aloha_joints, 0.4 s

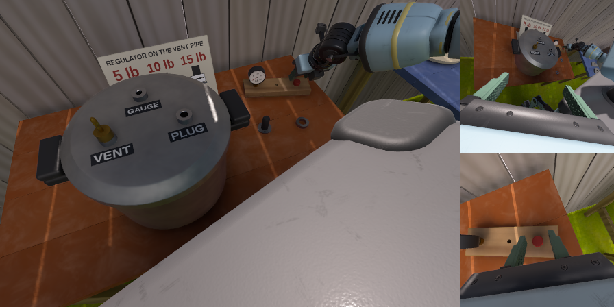R joints 126 77 -124 87 -114 36 -131, 548 -600 55, 50 -20 -84, -37 -93 0, 44. L joints 119 88 -24 139 -45 79 39, 273 239 478, 45 -62 -65, -59 -75 31, 110. Torso joints 370. Base. Head -36 57. Camera 183 -41 538, 44 -32 -84, -59 -81 0
[2.085, 1.528, -0.420, 2.426, -0.788, 1.378, 0.680, 1.00, 2.199, 1.345, -2.172, 1.519, -1.992, 0.630, -2.282, 0.40, 0.370, 0.000, 0.000, 0.000, -0.633, 1.001]

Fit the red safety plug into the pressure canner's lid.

[2.085, 1.528, -0.420, 2.426, -0.788, 1.378, 0.679, 1.00, 2.162, 1.327, -2.177, 1.506, -2.016, 0.595, -2.249, 0.40, 0.370, 0.000, 0.000, 0.000, -0.631, 1.001]
